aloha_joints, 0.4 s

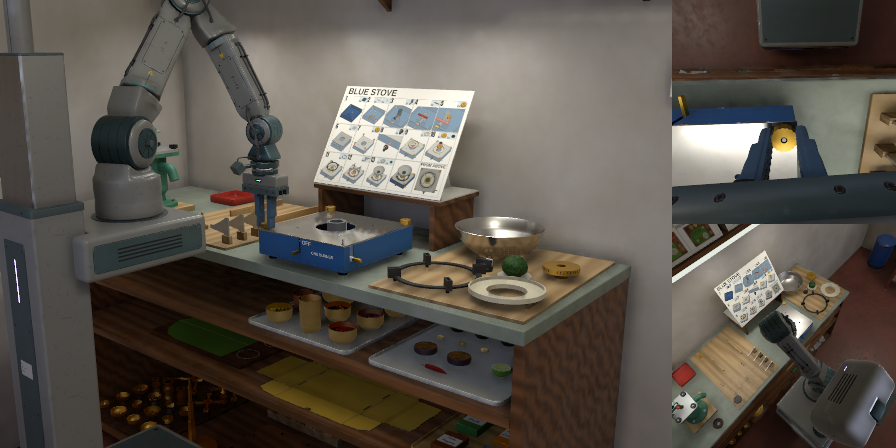R joints -20 33 -46 139 55 29 104, 367 -112 90, -1 0 -100, -7 100 1, 23. Torso joints 517. Base. Camera -855 -1404 508, 73 64 -23, 66 -75 0
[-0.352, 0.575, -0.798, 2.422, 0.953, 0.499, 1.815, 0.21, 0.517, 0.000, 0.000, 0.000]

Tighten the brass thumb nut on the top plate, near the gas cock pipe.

[-0.400, 0.606, -0.860, 2.423, 1.013, 0.536, 2.056, 0.00, 0.517, 0.000, 0.000, 0.000]
